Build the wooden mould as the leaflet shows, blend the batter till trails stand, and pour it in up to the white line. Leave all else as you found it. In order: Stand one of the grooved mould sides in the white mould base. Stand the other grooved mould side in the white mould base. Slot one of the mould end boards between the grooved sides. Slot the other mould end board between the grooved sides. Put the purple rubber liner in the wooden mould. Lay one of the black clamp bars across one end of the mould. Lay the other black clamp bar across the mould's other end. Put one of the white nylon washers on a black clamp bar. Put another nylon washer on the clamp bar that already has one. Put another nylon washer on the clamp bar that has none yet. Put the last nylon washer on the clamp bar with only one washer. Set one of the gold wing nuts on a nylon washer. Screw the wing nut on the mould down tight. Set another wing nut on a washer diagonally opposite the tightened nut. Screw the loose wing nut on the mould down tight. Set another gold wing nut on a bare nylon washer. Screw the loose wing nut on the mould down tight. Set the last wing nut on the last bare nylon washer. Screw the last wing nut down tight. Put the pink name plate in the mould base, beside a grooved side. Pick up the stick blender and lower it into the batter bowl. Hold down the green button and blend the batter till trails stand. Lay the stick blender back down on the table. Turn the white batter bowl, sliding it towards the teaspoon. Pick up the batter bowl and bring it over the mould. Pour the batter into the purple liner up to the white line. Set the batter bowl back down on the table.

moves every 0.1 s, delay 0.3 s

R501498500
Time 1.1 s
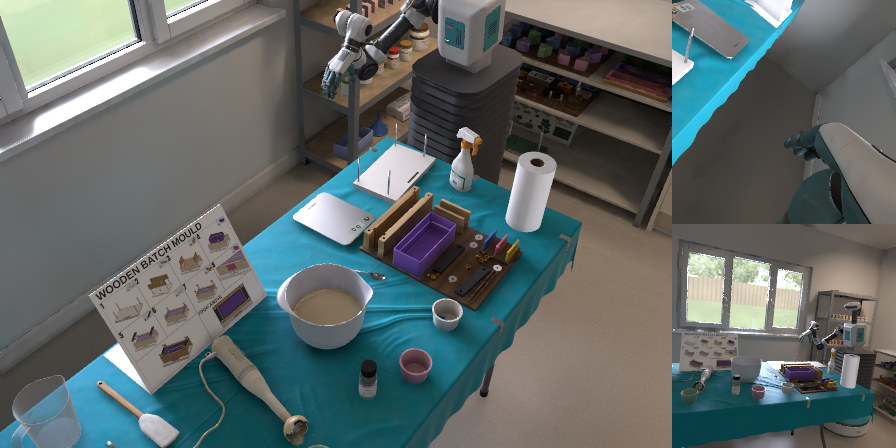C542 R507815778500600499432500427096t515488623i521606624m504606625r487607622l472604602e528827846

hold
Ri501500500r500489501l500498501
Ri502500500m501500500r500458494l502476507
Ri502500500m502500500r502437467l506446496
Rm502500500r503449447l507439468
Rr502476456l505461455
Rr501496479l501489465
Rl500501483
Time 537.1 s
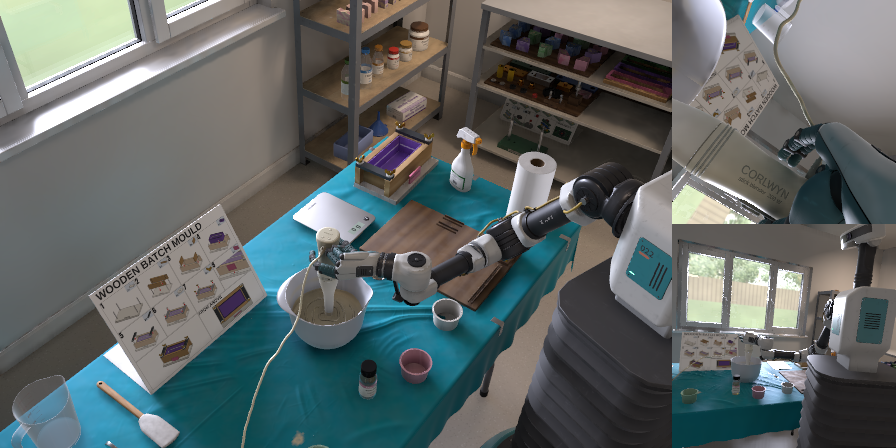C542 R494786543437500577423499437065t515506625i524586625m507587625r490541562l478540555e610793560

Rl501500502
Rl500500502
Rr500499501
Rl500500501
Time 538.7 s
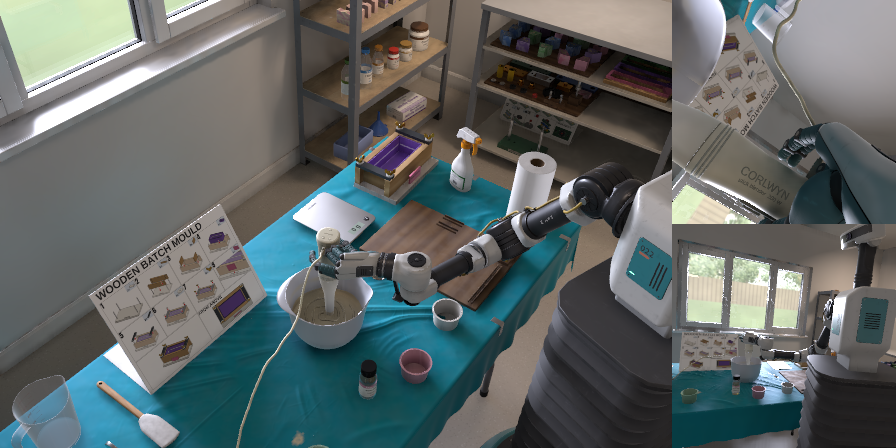C542 R494786543437500577423499437065t515507625i524586625m507587625r490540566l478540559e610793560

hold
hold
hold
hold
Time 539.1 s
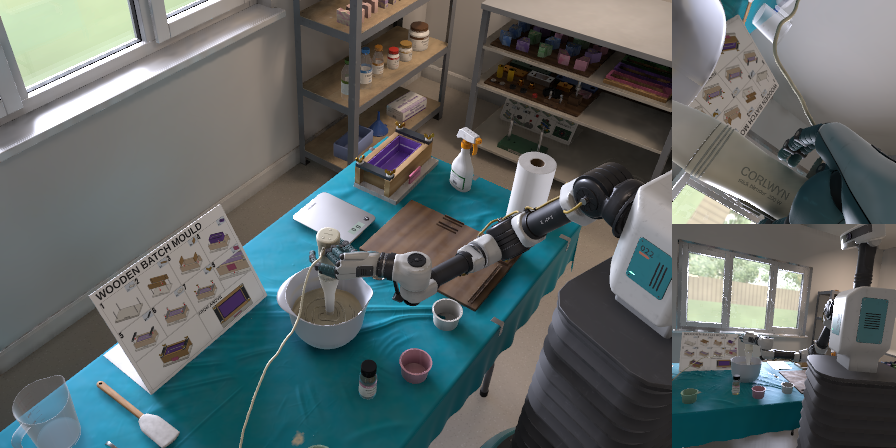C542 R494786543437500577423499437065t515507625i524586625m507587625r490540566l478540559e610793560

hold
hold
hold
R501501500500498500500t500499500i500501500m500501500
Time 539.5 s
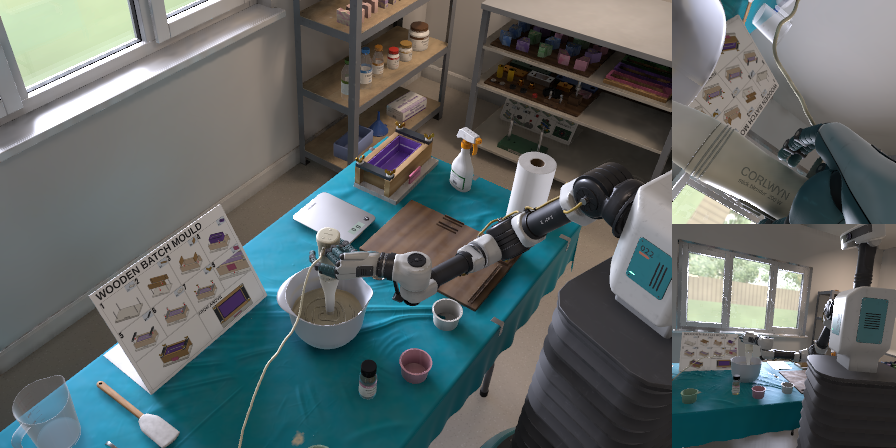C542 R494786543437500577423499437065t515507625i524586625m507587625r490540566l478540559e610793560

R502505501501496499500
R503512502501491500500
R504517503501487500500
R505522504501485500500t500501500
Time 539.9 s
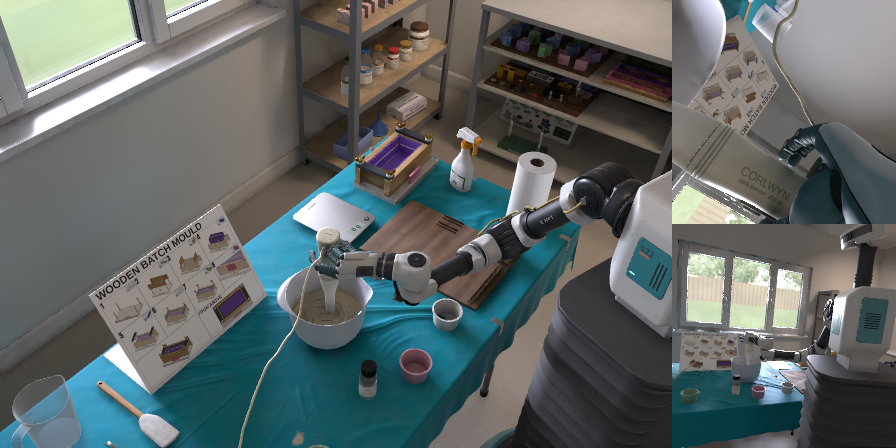C542 R494786543436500577423499436065t515507625i524586625m507587625r490540566l478540559e610793561

R504523504501486499500
R503523502501488499500
R502520500501492499500
R501514498
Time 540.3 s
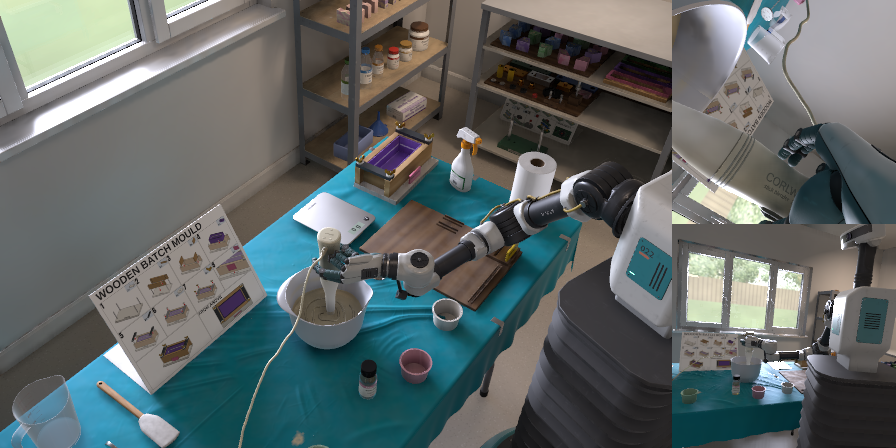C542 R495793544426499567433501426066t515506625i524587625m507587625r490540566l478540559e614787571

R500507497
R499502498
hold
hold
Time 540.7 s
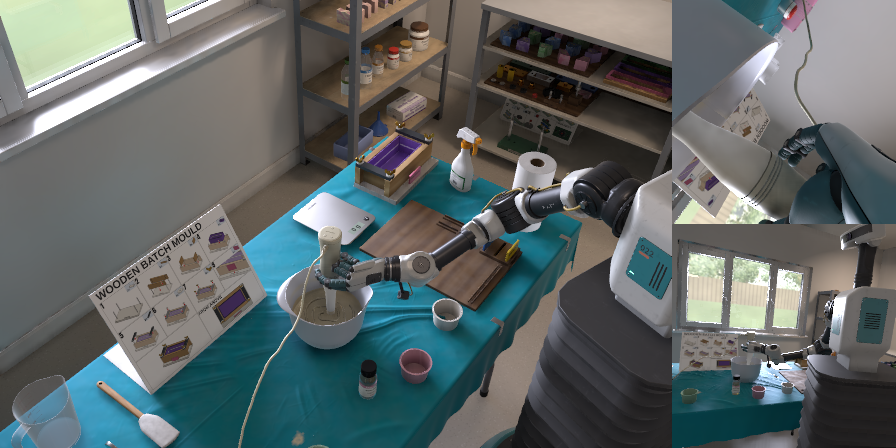C542 R495801544418499558442502418066t515506625i524587625m507587625r490540566l478540559e615784576

R501498499t500505500i500494500m500494500
Rt500511500i500488500m500488500
Rt500511500i500488500m500488500
Rt500499500i500497500m500496500
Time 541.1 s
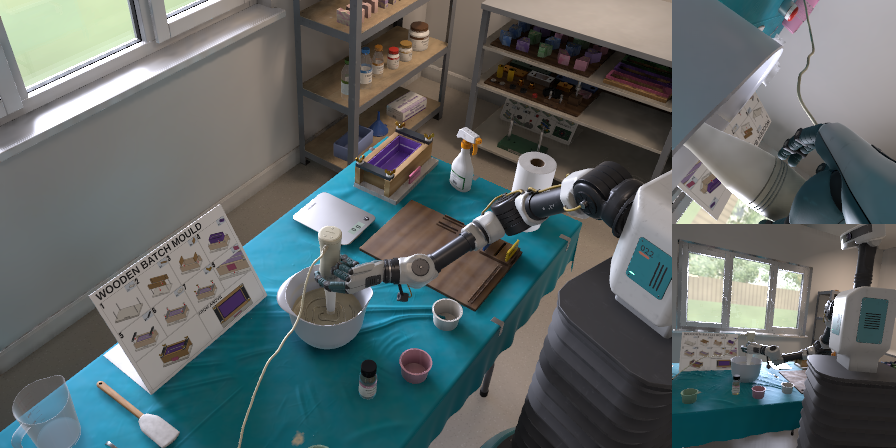C542 R495802544418499558442502418066t515506625i524587625m507587625r490540566l478540559e615784575

Rt501509499i500496500m499496499r500500499l501500499
Rt502524495i499490498m499491497r500500497l501500498
Rt503538489i498482496m499483494l501500497
Rt503535490i498481496m500483494r500500497
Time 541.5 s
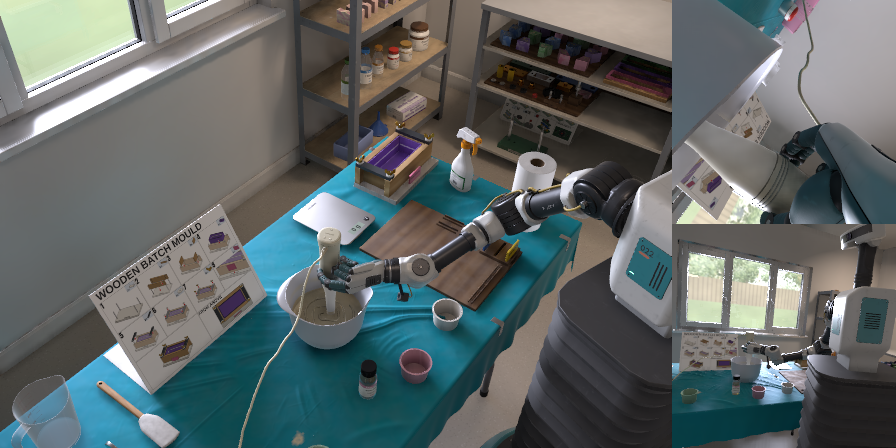C542 R495802544418499558442502418048t515514625i524577625m507577626r490540566l478540559e615784575

Rt504535489i498479495m500480494r500500497l500500498
Rr500500497l500500498
Rm499481494r500500497l500500498
Rt503535490i498481496r500500497l500501498
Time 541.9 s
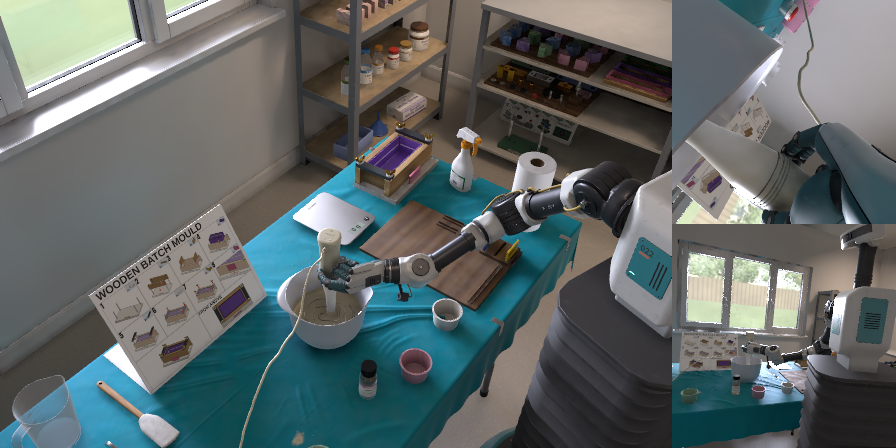C542 R495802544418499558442502418043t515518624i523576625m506576625r490540563l479540557e615784575

Rt503533491m499483495l500501498
Rt503532491i499483496m499484495r500501498l500501498
Rt503530493i499484497m499485496r500501498l500501498
Rt502528493i499485497m500486496
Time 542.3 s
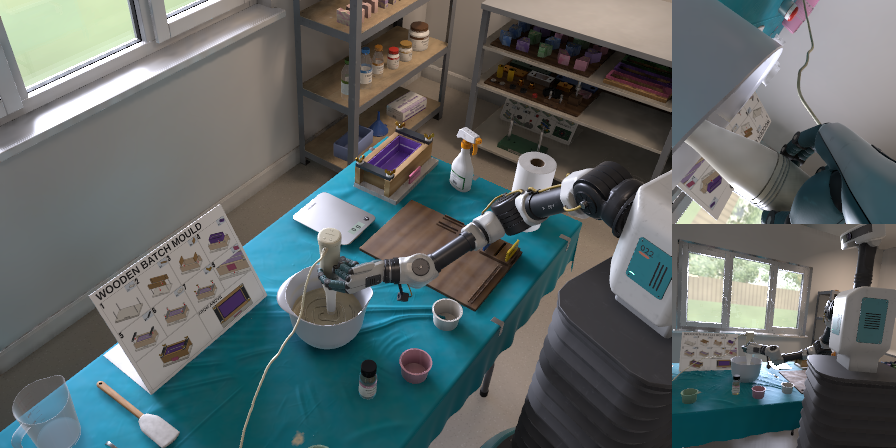C542 R495802544418499558442502418043t515517624i523575625m506575625r490540560l479540554e615784575

Rt502527493m500487496r500501499
Rt502526494i499486497
Rt503529493i499484497m499486496r499502499
R500495499t503536490i498481496m499483495
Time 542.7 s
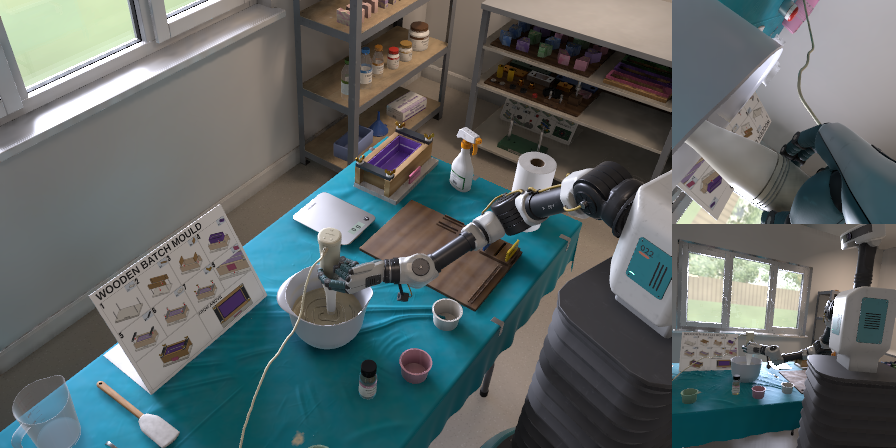C542 R495802544418499558442502418043t515516624i524575625m506575625r490541557l478541552e615784575

R500491499500501500500t503537489m499482494
R500483498500503500500
R500475498500504501500i498480495
R501469497500505501500
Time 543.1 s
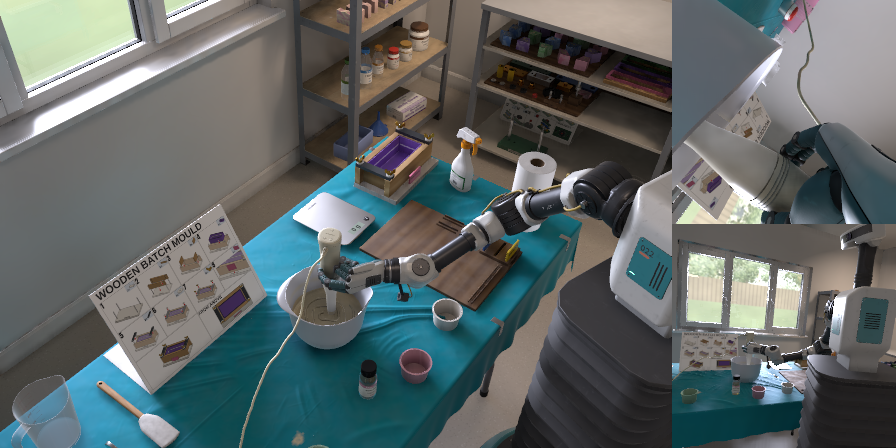C542 R495802544418499558442502418043t515516624i524575625m506575625r490542556l478542551e615784575

R501468498501505501500
R501470498500506500500
R500472498500506500500
R500477498500505500500
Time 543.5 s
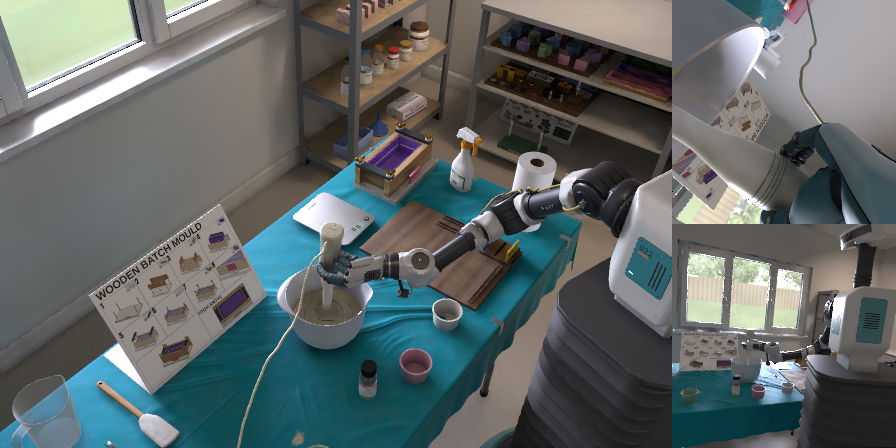C542 R495795544421499561439502421043t516517624i524575625m506574625r490542556l478542551e614784575

R501481498500505501500
R501486498500505501500
R501488498500505500500
R501490498500505500500
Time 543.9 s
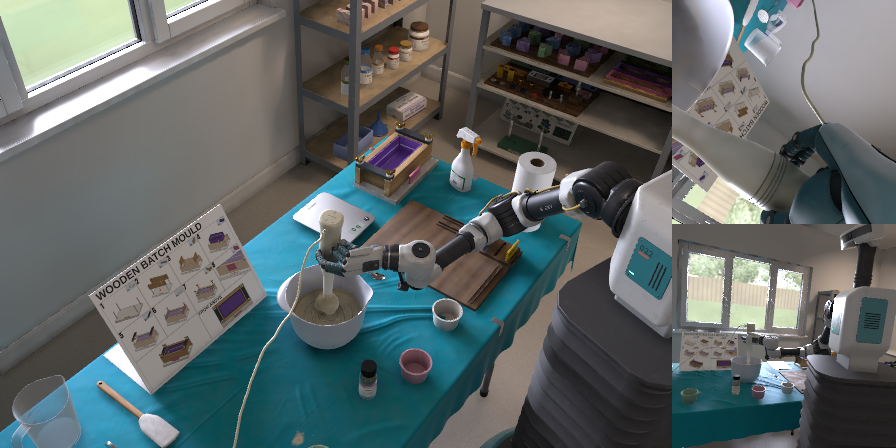C542 R495785544426499567433502426043t516517624i524575625m506574625r490542556l478542551e612785573

R501490499500505500500
R501490498500505500500
R501489499500504500500
R500489498500504501500
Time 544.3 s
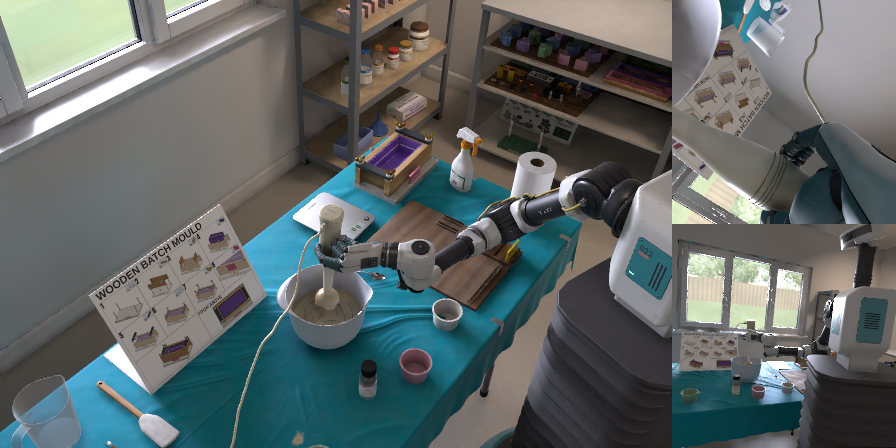C542 R495782544430499572428502431043t516517624i524575625m506574625r490542556l478542551e610787569

R501490499500504501500
R501492499500504500500
R501493499
R501495499500501500500
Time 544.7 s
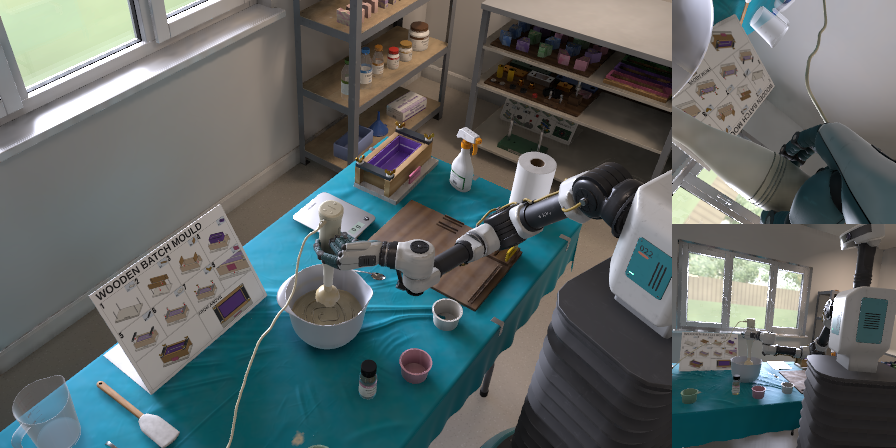C542 R495779544435499576424502435043t516517624i524575625m506574625r490542556l478542551e609789565

hold
hold
hold
R501491499500502501500
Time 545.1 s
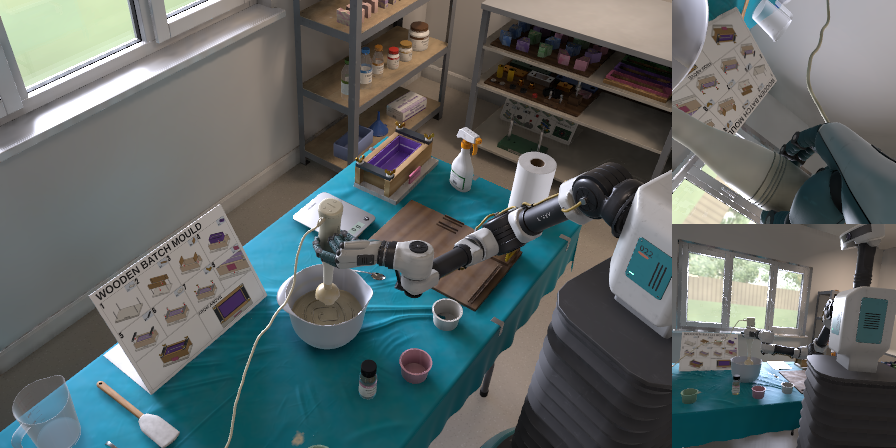C542 R495777544438499578422503438043t516517624i524575625m506574625r490542556l478542551e608790562

R500483497499504501500
R501471493499508501500t501537489m500483495
R504465487498510501500
R513468476499511501500
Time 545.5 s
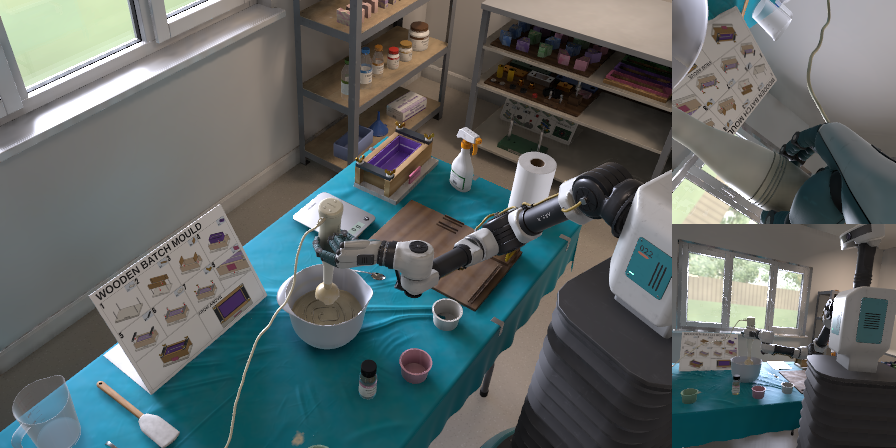C542 R495777544438499579421502438043t516517624i524575625m506574625r490542556l478542551e608790562

R523477467499511501500
R531487459500510500500
R534492456500509500500
R534495457500508500500
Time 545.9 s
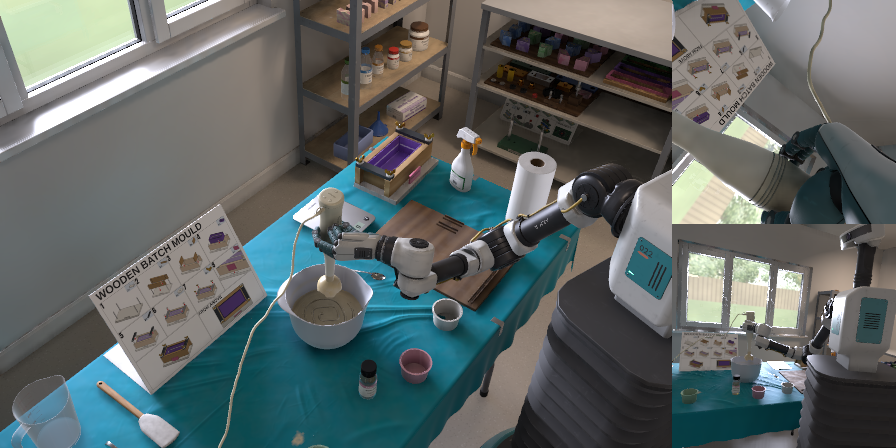C542 R496766540448500586414500448043t515517624i525575625m507574625r490542556l478542551e603794549

R532495460500508501500
R524495471500506501500
R516497481500504501500
R508497492
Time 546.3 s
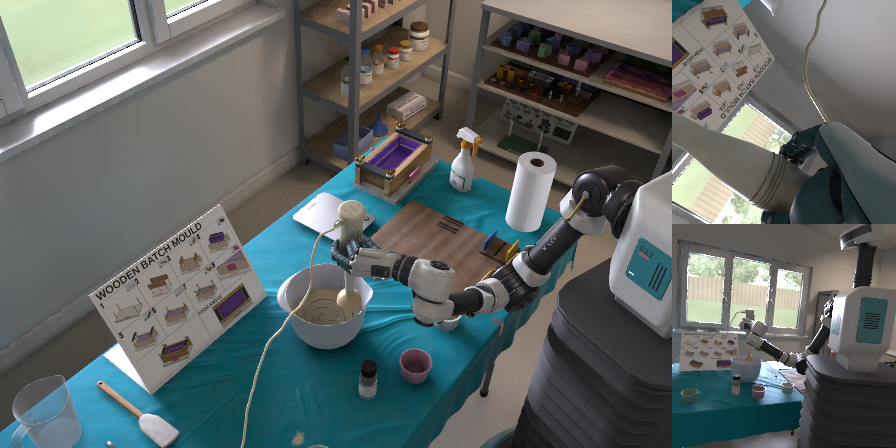C542 R508763523459500591409500459043t515517624i525575625m508574625r490542556l478542551e608801522

R504498497500501500500
hold
hold
hold
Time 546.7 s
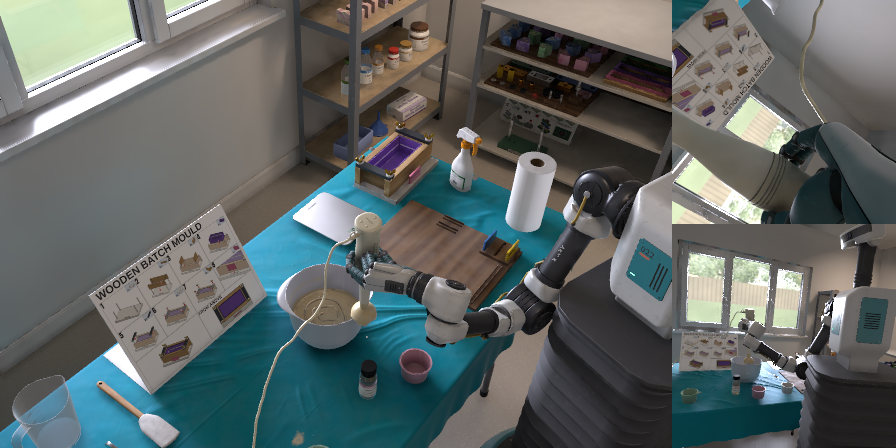C542 R515763515465500594406500465043t515517624i525575625m508574625r490542556l478542551e612802509

hold
hold
R502497500
hold
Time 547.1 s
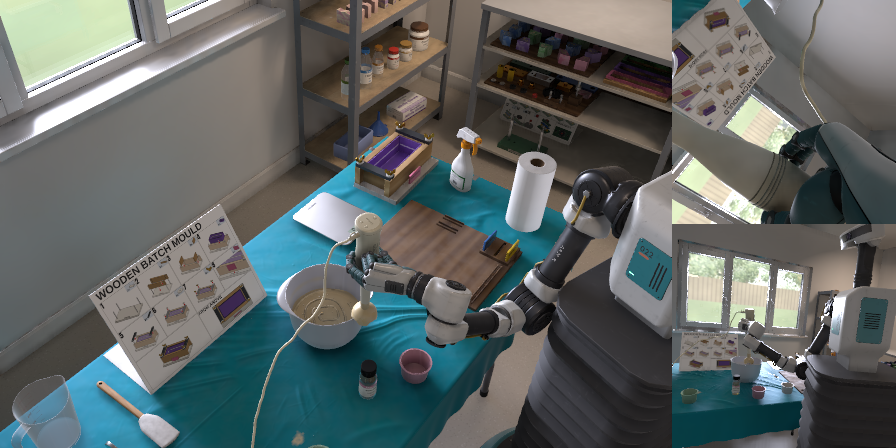C542 R516763515465500594406500465043t515517624i525575625m508574625r490542556l478542551e612802509

Rt503537489i497480495
hold
hold
hold
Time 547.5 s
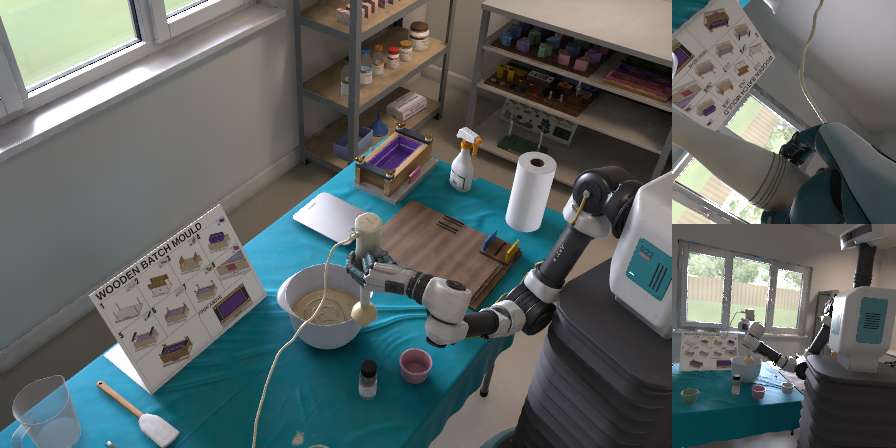C542 R516763515465500594406500465043t515517624i525575625m508574625r490542556l478542551e612802509

hold
hold
B502500500
B508501501
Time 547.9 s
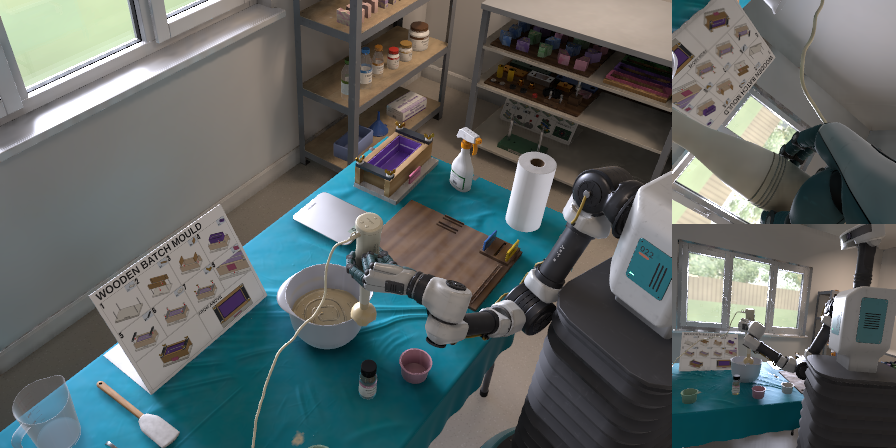C542 R516763515465500594406500465043t515517624i525575625m507574625r490542556l478542551e612802509

B515501502
B522501502
B529502503
R499498498 B535503503
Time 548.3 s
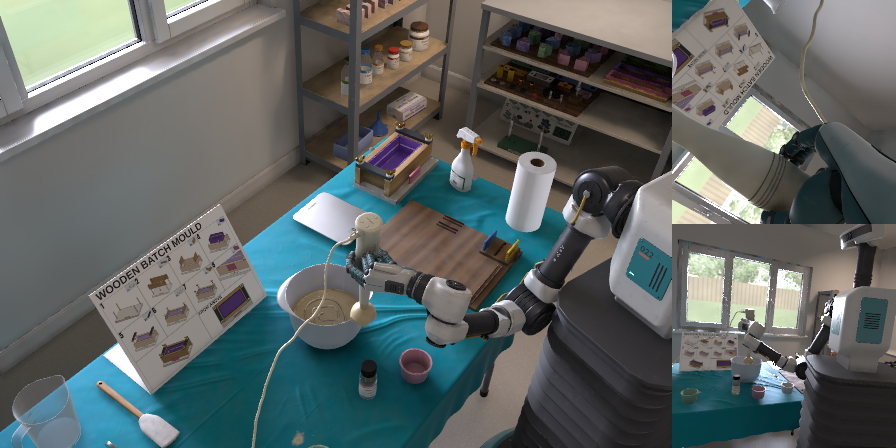C542 R515763514465500594406500465043t515516624i525575625m507574625r490542556l478542551e611802508

B539503504
B542503504
B546503505
B549503505
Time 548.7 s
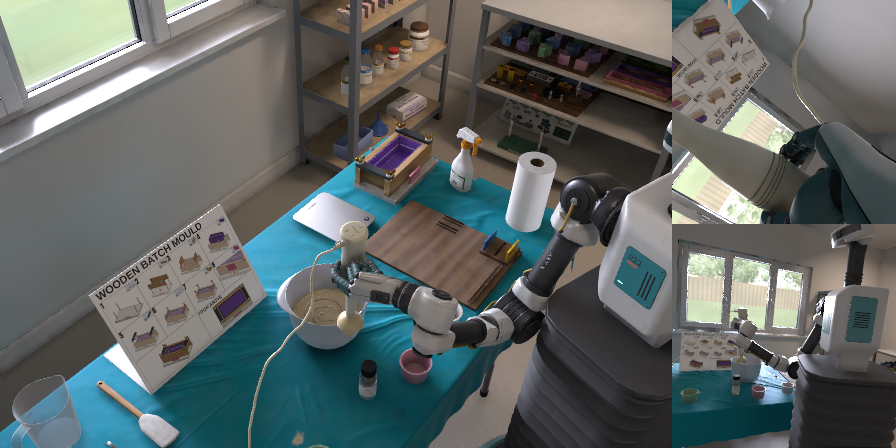C542 R506763506464500593407500464043t515516624i525575625m507574625r490542556l478542551e602802501

R500498499 B550503505
B551504505
B551504506
B549504506
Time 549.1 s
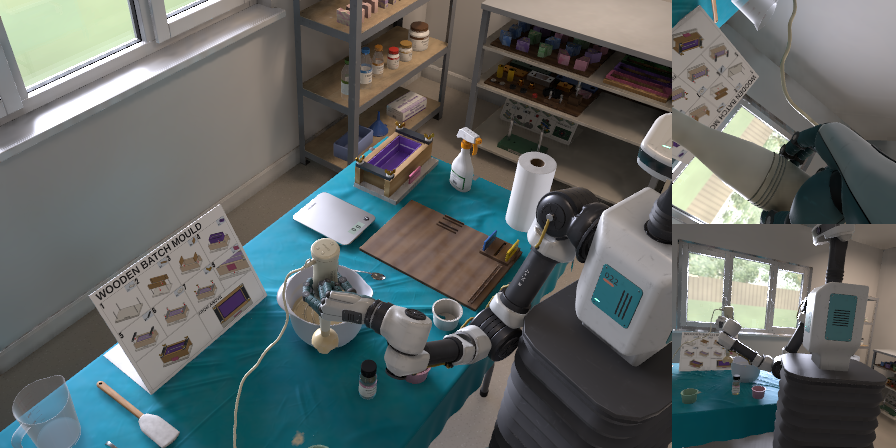C542 R490762493463500593407500463043t516516624i525575625m507574625r490542556l478542551e587802489

B547503505
B544503504
B539502504
B534502504
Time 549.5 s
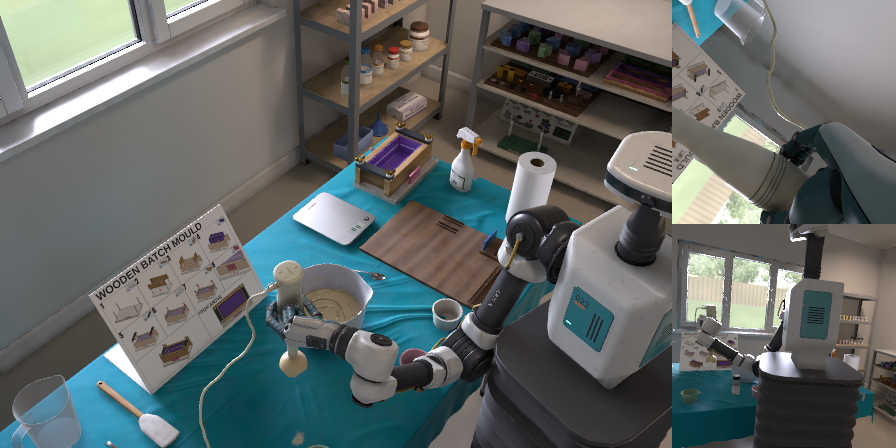C542 R473763477462500592408500462043t516516624i525575625m507574625r490542556l478542551e570802475

B529502503
B522502502
B516501501
B509501501
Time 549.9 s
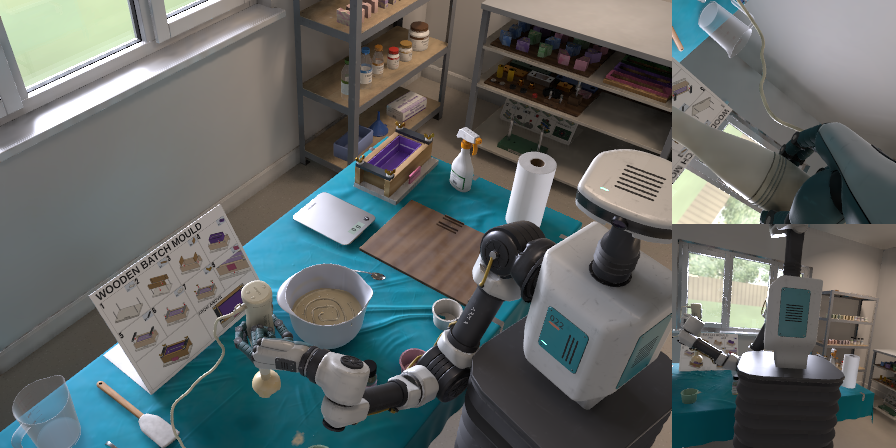C542 R459763464460500592408500460043t516516624i525575625m507574625r490542556l478542551e556802464

hold
hold
hold
hold
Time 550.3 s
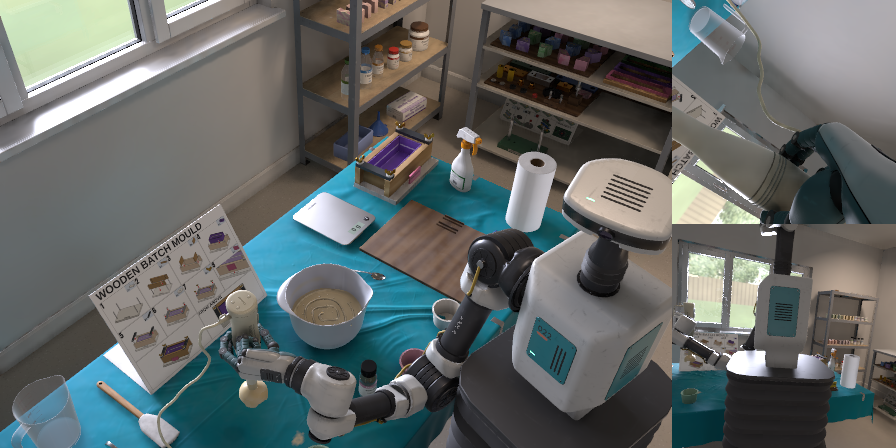C542 R454763459460500592408500460043t516516624i525575625m507574625r490542556l478542551e551802459

hold
hold
hold
R503497500
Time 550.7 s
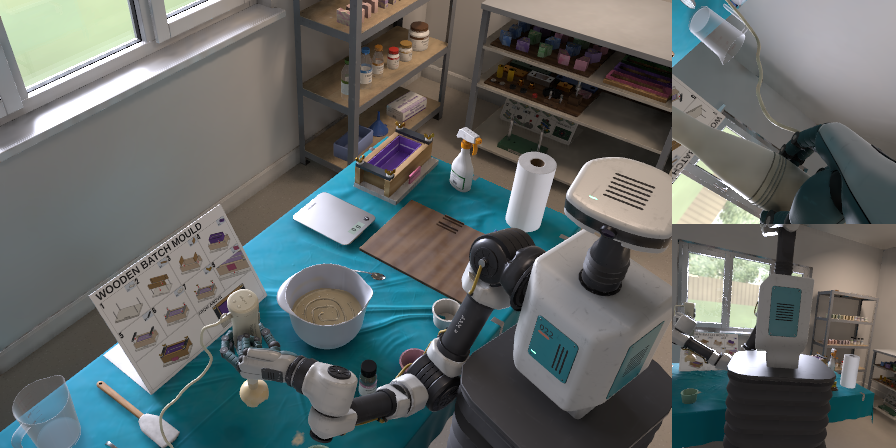C542 R454763460460500592408500460043t516516624i525575625m507574625r490542556l478542551e551802459

R503497501m499484496
R502500504498500499500
R500504507496500498500
R498513513492500495500
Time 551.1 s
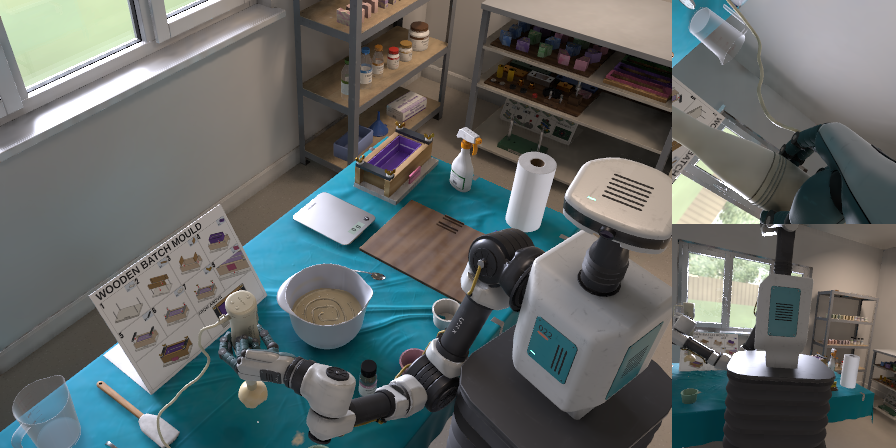C542 R454763459460500592408500460043t516516624i525575625m507574625r490542556l478542551e551802459

R497520517488499492500
R496526520485499490500
R496528520483498489500
R496529519482498489500
